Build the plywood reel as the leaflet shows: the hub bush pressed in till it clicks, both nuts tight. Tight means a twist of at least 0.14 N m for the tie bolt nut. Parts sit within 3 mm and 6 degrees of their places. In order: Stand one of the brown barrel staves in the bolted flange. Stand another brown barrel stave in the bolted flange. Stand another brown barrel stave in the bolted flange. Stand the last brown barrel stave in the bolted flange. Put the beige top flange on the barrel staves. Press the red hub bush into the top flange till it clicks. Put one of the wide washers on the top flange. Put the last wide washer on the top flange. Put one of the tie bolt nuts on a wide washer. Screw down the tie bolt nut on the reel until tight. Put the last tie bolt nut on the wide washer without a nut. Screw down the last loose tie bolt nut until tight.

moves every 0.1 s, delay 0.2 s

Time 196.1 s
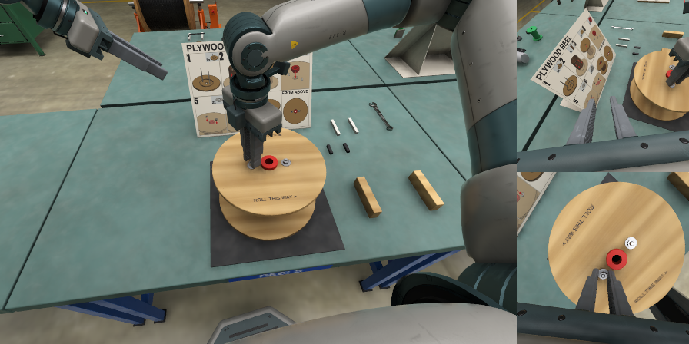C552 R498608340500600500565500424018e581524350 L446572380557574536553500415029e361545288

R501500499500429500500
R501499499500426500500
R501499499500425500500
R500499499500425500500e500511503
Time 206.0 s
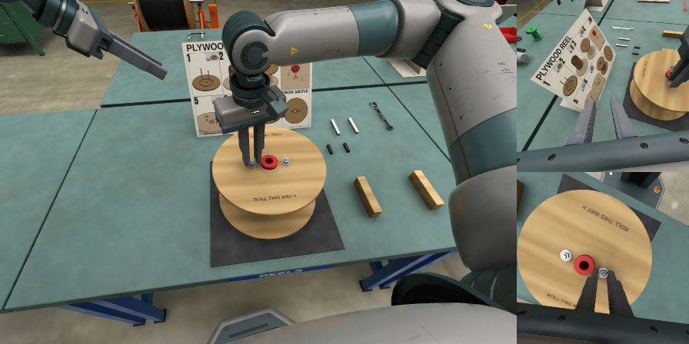C552 R498607340500600500418500443018e582542353 L446572380557574536553500415029e361545288

R501500499500469500500
R501503499
R501505499e500502500
R501505499
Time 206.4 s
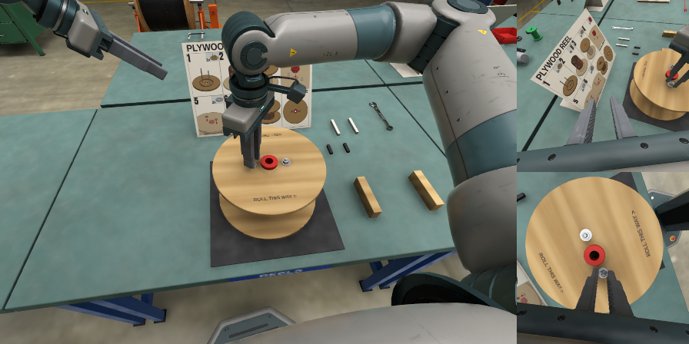C552 R498608340500600500460500408018e582544354 L446572380557574536553500415029e361545288

hold
R500501499
R500500499500500500482
hold
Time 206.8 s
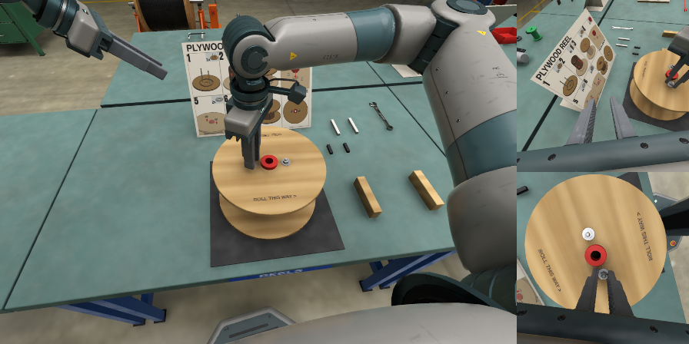C552 R498609340500600500462500408018e582544354 L446572380557574536553500415029e361545288

hold
hold
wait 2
R501500500500522500500
R501500500500544500500
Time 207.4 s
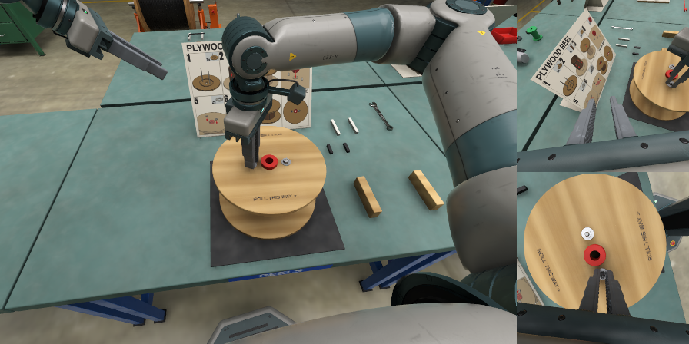C552 R498609340500600500462500408012e582544354 L446572380557574536553500415029e361545288

R501500500500564500500e501497500
R501500500500572500500
R501500499500575500500
R501500499500576500500e498493499
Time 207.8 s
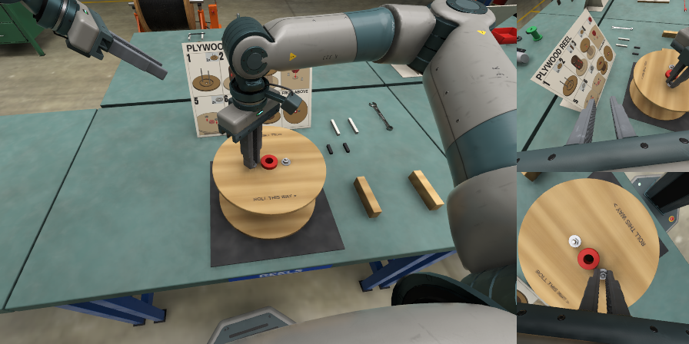C552 R498610340500600500420500440012e582543354 L446573380557574536553500415029e361546288

R501500499500576500500
R501500499500576500500
R501500499500576500500
R500500499500576500500
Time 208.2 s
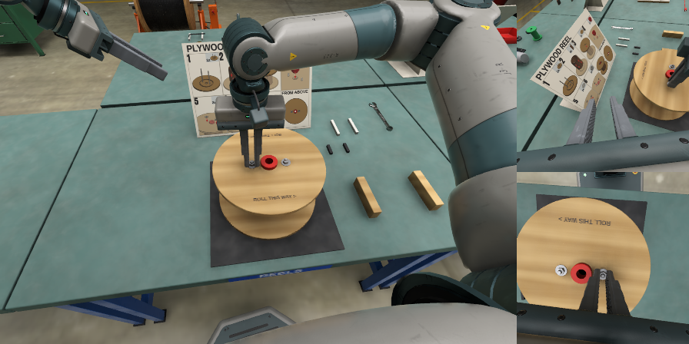C552 R498609340500600500401500516012e582541353 L446572380557574536553500415029e361545288

R500500499500576500500e500495500
R500500499500575500500
R500500499500575500500
R500500500500576500500e499493499
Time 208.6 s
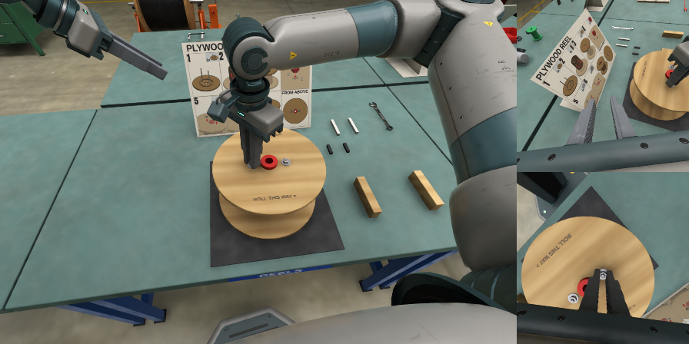C552 R498610340500600500444500583012e582540353 L446572380557574536553500415029e361545288

R500500500500576500500
R500500500500576500500
R500500500501576500500
R500500500501576500500e497492499
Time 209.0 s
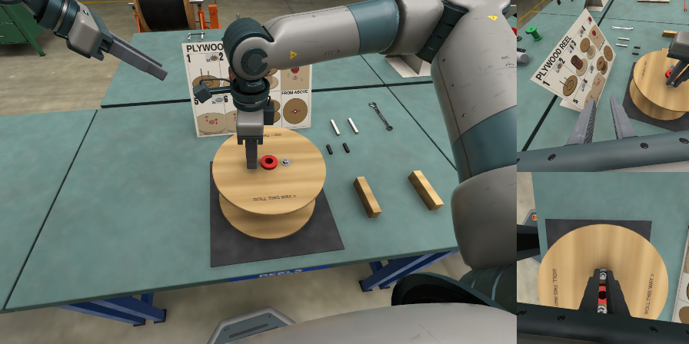C552 R498610340500600499520501598012e582537353 L446572380557574536553500415029e361545288

R500500500501576500500
R500500500500576500500
R500500500500576500500
R500500501500576500500e498493499
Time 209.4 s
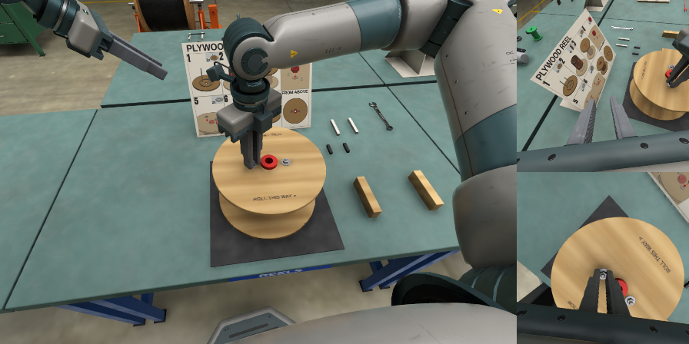C552 R498610340500600500585500553012e582535353 L446572380557574536553500415029e361545288

R500500501500575500500
R500500501500575499500
R501500501500576499500
R501500501501572499500e497491499
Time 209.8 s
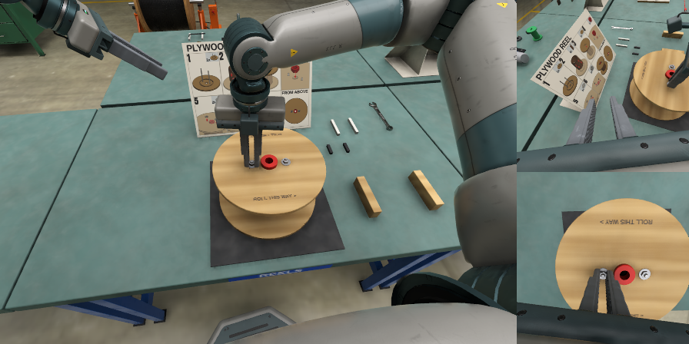C552 R498610340499600499597500476012e582532352 L446572380557574536553500415029e361545288

R501500501501554499500
R501500501501532500515
R501500500501514500506
R501499500
